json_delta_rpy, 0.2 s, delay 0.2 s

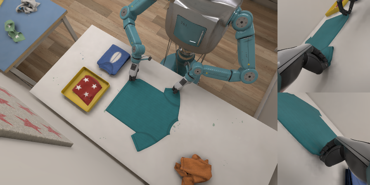R 521 -173 14, 7 1 -100, 98 16 7, 0, tips 17 46 119, 22 59 123, 4 57 123. L 432 125 14, 7 -2 -100, -96 29 -7, 0, tips 17 -44 120, 21 -58 123, 4 -56 122. Base. Camera 923 209 1196, -26 -23 -94, -57 82 -5

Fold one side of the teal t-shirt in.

{"right": {"position": {"x": 2.4, "y": 1.3, "z": 0.1}, "thumb": {"thumb_x": -0.1, "thumb_y": 1.0, "thumb_z": -0.8}, "index": {"index_x": -0.1, "index_y": -2.1, "index_z": 0.4}}, "left": {"position": {"x": 2.8, "y": -0.7, "z": 0.1}, "thumb": {"thumb_x": 0.1, "thumb_y": -1.7, "thumb_z": -0.5}, "index": {"index_x": -0.3, "index_y": 1.7, "index_z": -0.5}, "middle": {"middle_x": -0.2, "middle_y": 1.4, "middle_z": 0.7}}}
